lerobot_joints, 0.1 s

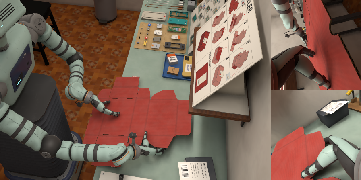R joints 53 13 8 57 66 -58 62, 724 -130 841, 23 92 -32, 88 -33 -34, 81, tips 12 -10 103, 18 89 104, 4 90 105. L joints 36 20 -56 113 -5 -88 31, 497 29 812, 72 43 -54, -60 79 -16, 81, tips 12 11 103, 17 -90 104, 3 -89 106. Torso joints 194. Base. Camera 748 -770 1935, -11 63 -76, 99 16 -1
{"right_j1.pos": 52.6, "right_j2.pos": 12.7, "right_j3.pos": 7.8, "right_j4.pos": 57.2, "right_j5.pos": 66.4, "right_j6.pos": -57.7, "right_j7.pos": 61.8, "right_grip.pos": 100, "right_thumb_x.pos": 12.5, "right_thumb_y.pos": -10.4, "right_thumb_z.pos": 103.1, "right_index_x.pos": 17.7, "right_index_y.pos": 89.4, "right_index_z.pos": 104.1, "right_middle_x.pos": 3.5, "right_middle_y.pos": 89.9, "right_middle_z.pos": 105.4, "left_j1.pos": 36.0, "left_j2.pos": 20.1, "left_j3.pos": -56.3, "left_j4.pos": 113.0, "left_j5.pos": -5.1, "left_j6.pos": -88.5, "left_j7.pos": 30.8, "left_grip.pos": 100, "left_thumb_x.pos": 11.7, "left_thumb_y.pos": 10.7, "left_thumb_z.pos": 103.1, "left_index_x.pos": 17.0, "left_index_y.pos": -89.8, "left_index_z.pos": 103.9, "left_middle_x.pos": 3.5, "left_middle_y.pos": -89.3, "left_middle_z.pos": 105.5, "t1.pos": 193.6, "forward.pos": 0.0, "left.pos": 0.0, "turn_left.pos": 0.0}

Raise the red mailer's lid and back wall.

{"right_j1.pos": 50.1, "right_j2.pos": 12.4, "right_j3.pos": 8.5, "right_j4.pos": 59.1, "right_j5.pos": 74.8, "right_j6.pos": -52.5, "right_j7.pos": 55.8, "right_grip.pos": 100, "right_thumb_x.pos": 12.8, "right_thumb_y.pos": -10.4, "right_thumb_z.pos": 103.4, "right_index_x.pos": 17.7, "right_index_y.pos": 89.4, "right_index_z.pos": 103.7, "right_middle_x.pos": 3.5, "right_middle_y.pos": 90.1, "right_middle_z.pos": 105.4, "left_j1.pos": 36.1, "left_j2.pos": 20.1, "left_j3.pos": -56.3, "left_j4.pos": 112.5, "left_j5.pos": -5.2, "left_j6.pos": -88.0, "left_j7.pos": 31.2, "left_grip.pos": 100, "left_thumb_x.pos": 21.2, "left_thumb_y.pos": 8.9, "left_thumb_z.pos": 103.9, "left_index_x.pos": 18.6, "left_index_y.pos": -89.8, "left_index_z.pos": 104.3, "left_middle_x.pos": 3.5, "left_middle_y.pos": -89.2, "left_middle_z.pos": 105.4, "t1.pos": 193.0, "forward.pos": 0.1, "left.pos": -0.2, "turn_left.pos": 0.0}
